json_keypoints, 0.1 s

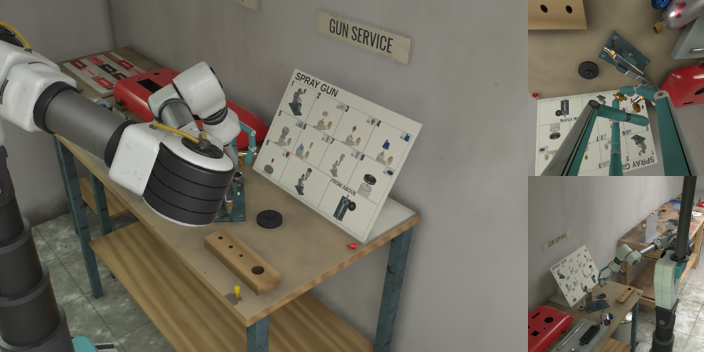R 508 -200 147, 46 19 -87, 41 82 40, 44, tips 0 54 154, 14 7 199, -14 7 199. Base. Camera -130 -1076 814, 53 65 -54, 78 -63 0
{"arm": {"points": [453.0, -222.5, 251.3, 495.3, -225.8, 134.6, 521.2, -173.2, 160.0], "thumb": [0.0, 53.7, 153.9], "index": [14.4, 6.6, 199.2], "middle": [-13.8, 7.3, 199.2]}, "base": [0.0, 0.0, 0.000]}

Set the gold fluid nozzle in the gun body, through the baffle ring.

{"arm": {"points": [441.3, -218.7, 255.3, 515.3, -208.3, 158.3, 507.6, -161.2, 169.9], "thumb": [0.0, 53.6, 154.7], "index": [6.1, 5.4, 197.2], "middle": [-5.2, 5.9, 196.9]}, "base": [0.0, -0.1, 0.000]}
